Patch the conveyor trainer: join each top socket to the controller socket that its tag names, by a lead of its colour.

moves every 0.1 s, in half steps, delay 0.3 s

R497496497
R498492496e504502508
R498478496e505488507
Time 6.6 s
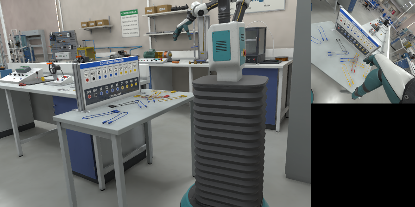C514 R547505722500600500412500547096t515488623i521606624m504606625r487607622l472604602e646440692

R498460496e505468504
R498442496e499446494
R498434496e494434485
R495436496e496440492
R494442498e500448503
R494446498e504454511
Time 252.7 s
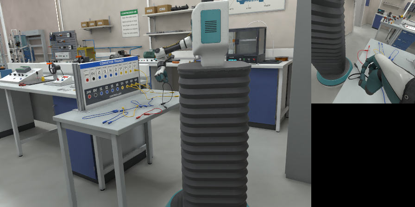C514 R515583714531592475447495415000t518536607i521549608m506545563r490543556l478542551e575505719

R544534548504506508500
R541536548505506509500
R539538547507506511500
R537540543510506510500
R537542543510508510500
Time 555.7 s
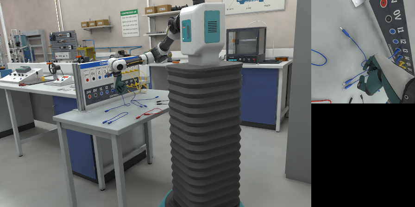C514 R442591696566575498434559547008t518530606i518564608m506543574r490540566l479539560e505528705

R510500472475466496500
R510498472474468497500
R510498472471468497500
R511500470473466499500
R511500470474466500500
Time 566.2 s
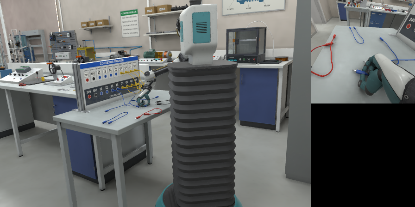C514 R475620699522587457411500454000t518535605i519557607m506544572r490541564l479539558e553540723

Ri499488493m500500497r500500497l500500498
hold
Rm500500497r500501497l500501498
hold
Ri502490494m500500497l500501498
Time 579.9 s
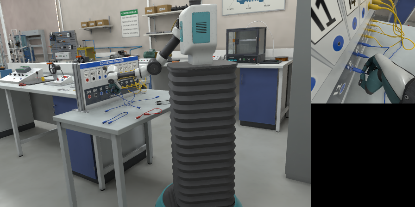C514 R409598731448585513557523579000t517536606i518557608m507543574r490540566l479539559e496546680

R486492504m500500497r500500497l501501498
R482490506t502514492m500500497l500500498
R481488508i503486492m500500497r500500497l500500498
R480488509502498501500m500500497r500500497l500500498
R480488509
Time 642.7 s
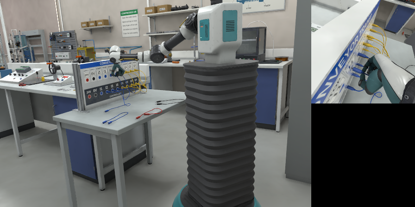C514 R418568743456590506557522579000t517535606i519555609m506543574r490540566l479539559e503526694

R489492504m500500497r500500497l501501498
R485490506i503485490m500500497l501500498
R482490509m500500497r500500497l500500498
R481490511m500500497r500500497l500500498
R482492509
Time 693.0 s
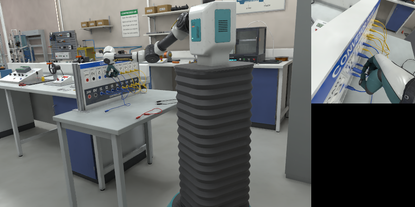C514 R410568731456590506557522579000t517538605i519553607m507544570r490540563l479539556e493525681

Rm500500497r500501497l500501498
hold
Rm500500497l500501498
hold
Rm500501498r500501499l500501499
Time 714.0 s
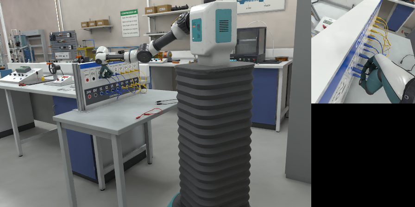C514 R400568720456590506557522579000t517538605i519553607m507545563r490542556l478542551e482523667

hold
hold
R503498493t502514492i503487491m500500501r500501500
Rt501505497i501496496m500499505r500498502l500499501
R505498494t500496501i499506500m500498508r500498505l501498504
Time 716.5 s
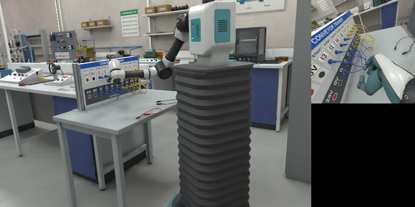C514 R420572694433560544564515575008t518531606i518564608m507543574r490540566l479539560e511550665

R520536462513458506500
R522534464513460503500
R519530467514460501500
R515524471515460497500
R513524472518462494500
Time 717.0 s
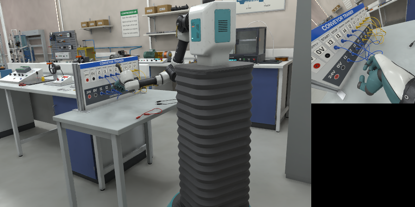C514 R423581684417551525535511593008t518531606i518564608m507543574r490540566l479539560e528556667

R510520475519464489500
R509520476520464488500
R508518478520464488500
R508518478522464489500
R508516478522466489500
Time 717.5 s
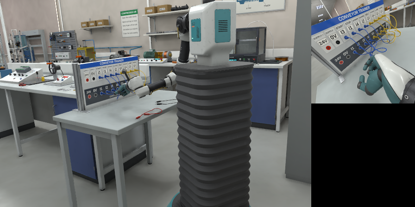C514 R426588677415553506505497600008t518531606i518564608m507543574r490540566l479539560e540557670

R506516479522468489500
R504512483519474489500
R503508487515480491500
R502504491
hold
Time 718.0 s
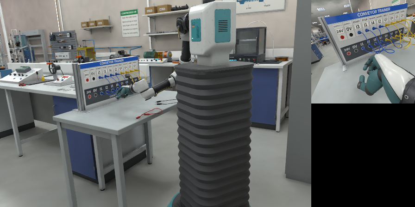C514 R428593671421560493477481595008t518531606i518564608m507543574r490540566l479539560e545555675

R500498497500498500500
R500496497
hold
B499500497
B495499487
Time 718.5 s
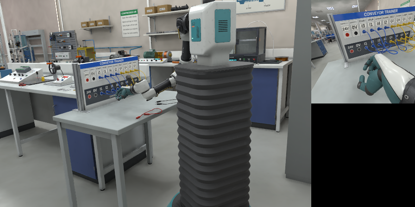C514 R428594670423563490469477592008t518531606i518564608m507543574r490540566l479539560e546554676

B489497472
B482496456
B477495444
B473495434
B471495428
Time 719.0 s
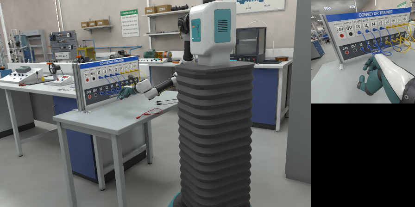C514 R434594679423563494474477594008t518531606i518564608m507543574r490540566l479539560e551554678

B470495425
B469494424
B471494428
B473495433
B477496443
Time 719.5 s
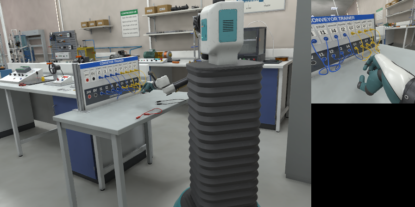C514 R473594717424563513498477597008t518531606i518564608m507543574r490540566l479539560e584554687

B482497455
B488497469
B494498484
hold
hold
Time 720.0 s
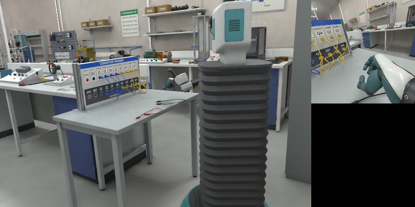C514 R511594740428563529518477596008t518531606i518564608m507543574r490540566l479539560e615554688

hold
hold
hold
hold
hold
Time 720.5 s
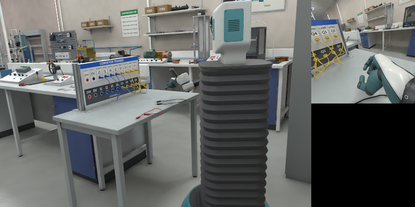C514 R513594742429563530520477595008t518531606i518564608m507543574r490540566l479539560e619554688

hold
R497500495498496496500
R495502491495490491500
R493504487494482485500
R490506484492476481500
R488508486492472478500
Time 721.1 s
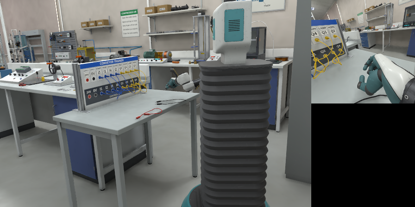C514 R514594742429564530519477595008t518531606i518564608m507543574r490540566l479539560e619554688

R487510484490470477500
R488512486492470478500
R486510486492468478500
R487512487494466479500
R487510487495466481500
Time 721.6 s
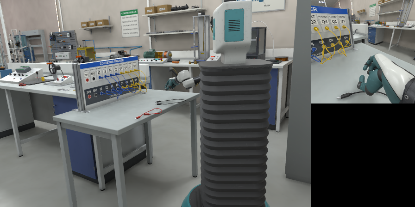C514 R512597738435575512498482598008t518531606i518564608m507543574r490540566l479539560e621551692

R489512488497466482500
R487512487495466483500
R482514488494466488500
R476516486495468491500
R477526487492476494500
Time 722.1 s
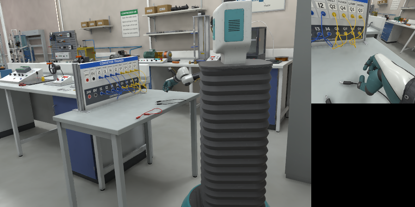C514 R510601735448585492469489594008t518531606i518564608m507543574r490540566l479539560e620547698

R483534486488486496500
R493528492490494497500
hold
hold
hold
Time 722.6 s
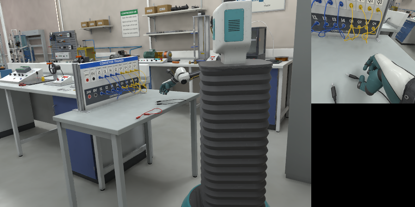C514 R506607731458588477448498586008t518531606i518564608m507543574r490540566l479539560e615548699

hold
hold
R498498499
R497500500
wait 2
R498498499
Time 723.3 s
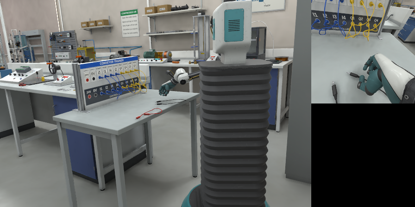C514 R506609731458587474448500585008t518531606i518564608m507543574r490540566l479539560e614548699

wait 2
R491508492
R484520487
R477534484
R477538484501498498500
R480538486
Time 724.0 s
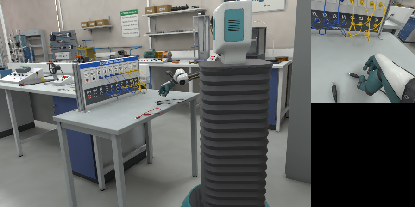C514 R504610731458587474448500585008t518531606i518564608m507543574r490540566l479539560e613549698

R486534489
R491526492
R495518496
hold
R500506497
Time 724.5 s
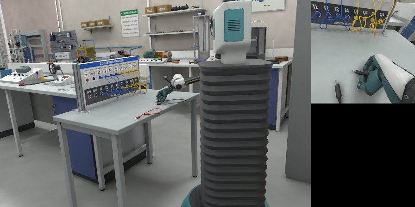C514 R500618728459588474447500585008t518531606i518564608m507543574r490540566l479539560e606555690

hold
Rt499500501i500501501
hold
Rt499504501i500496501
hold
R501506498t500504500
Rt500503500i501495500
hold
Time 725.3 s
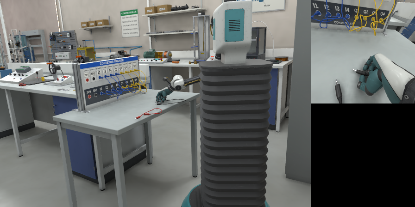C514 R500620728459587474447500585007t518531606i518563607m507543574r490540566l479539560e604556689

Rt499498500i500500501
Rt499502498i500497498m500500499r500500499l500500499
Rt500507496i501493496m500500497r500500497l500500497
Rt501511494i502490494
Rt501510496i502491496m500500497r500500497l501500497
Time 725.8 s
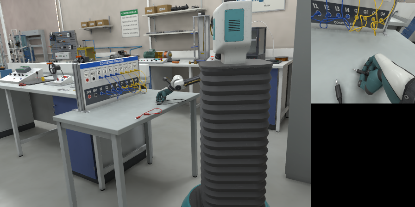C514 R499620728459587474447500585001t518534606i519558608m507543574r490540566l479539560e604556689

Rt501511496i502490496m500500497r500500497l501501498
R501504498m500500497r500500497l501501498
Rm500500497r500500497l500500498
Rt500510495i500489494m500500497r500500497l500500498
hold
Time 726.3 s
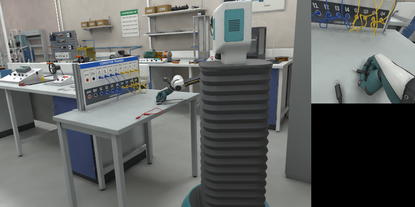C514 R499620728459587474447500585000t519536605i520557607m507543570r490540562l479539556e604556689

Rm500500497r500501498l500501498
hold
hold
R503500497i502490495m500501498r499501499l500501499
R503492497
R503480497
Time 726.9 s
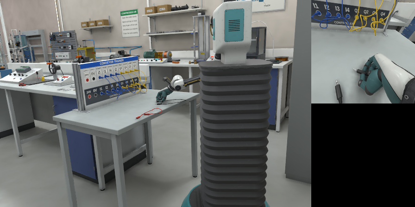C514 R499620728459587474447500585000t518536605i519557607m507543565r491540558l479541552e604556689

R501466498500502500500t501509496i502492496m500501499r500501499
R501446498500508500500t500505498i501495498
R501434498497514500500t500504498i500496498r500501499
R499432502491522505500i500496498r500501499
R496442502483526512500
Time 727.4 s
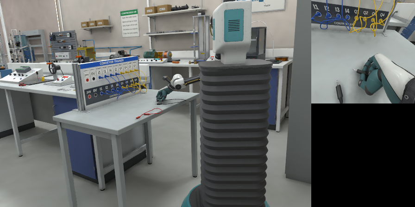C514 R500617728459588474447500585000t518536606i519557607m507544563r490541557l478542551e606556690

R492456501476528514500r500501499
R493470497473528514500
R495486493470528512500
R499496492470528509500
R501498496473530504500
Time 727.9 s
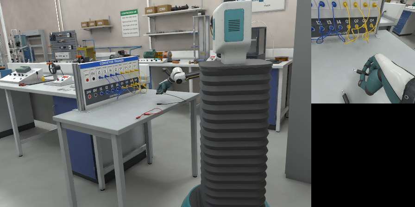C514 R499604728450583474462506592001t518535606i519557608m507545562r490542556l478542551e610552695

R504496501478534498500
R508492509486534489500
R512486517494534479500
R511476519500534474500
R506470515503534474500t501505498
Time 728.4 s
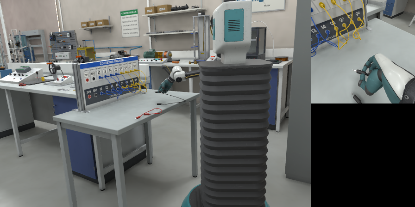C514 R498602727438573471485526595001t518535606i519557608m507545562r490543556l478542551e610552695

R503470513503532474500t501506497i501494497
R500474513503530474500t501507496i501493496
R500480513502526478500t501509495i501492495
R501486508500520484500t502510495i502491495
R502490504500512490500t501508496i501492496
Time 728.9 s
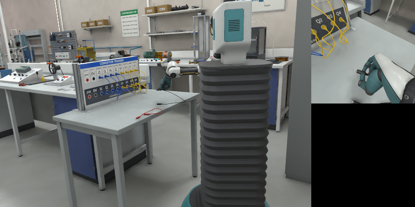C514 R501598732446583486517528595001t518535606i519557608m507545562r490543556l478542551e601554693

Rt501505498i501496498
Rt500504498
hold
hold
B502500503
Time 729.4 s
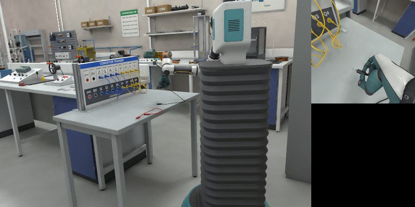C514 R501595735455589493533524591001t519535606i519557607m507545562r490543556l478542551e592555691

B507500514
R498498499 B515499529
R493500499500500500500 B523499544
B531499556
B536499566
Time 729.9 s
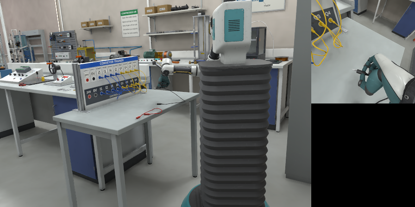C514 R499595733455589493532524592001t518535606i519557607m507545562r490543556l478542551e590555691

B539499573
R503496497 B540500576
B541500576
B538500572
Rt500505498i501494498 B534500565
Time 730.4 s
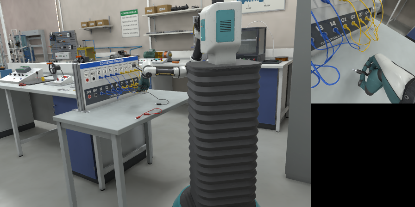C514 R463595716457589484515524596001t518535606i519557607m507545562r490543556l478542551e557556689

B529500556
B523499543
B515499529
B507499513
hold
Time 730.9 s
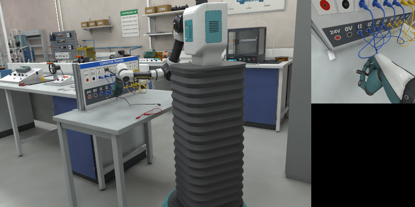C514 R417596676463589474489524596001t518535606i519557608m507545562r490543556l478542551e519555678

hold
R501496498
hold
hold
hold
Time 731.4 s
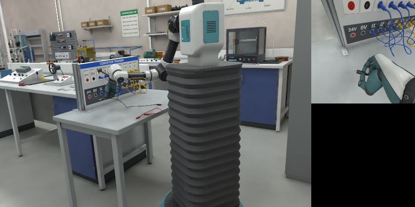C514 R411595668464589471484524596001t518535606i519557608m507545562r490543556l478542551e511555675

hold
hold
hold
hold
hold
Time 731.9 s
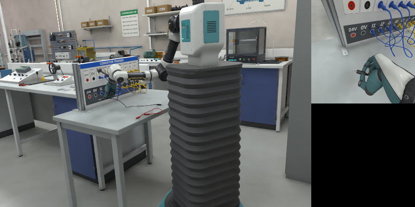C514 R410595667464589471484524596001t518535606i519557608m507545562r490543556l478542551e511555674

hold
hold
hold
R501496506500508500500
R502498514503516500500
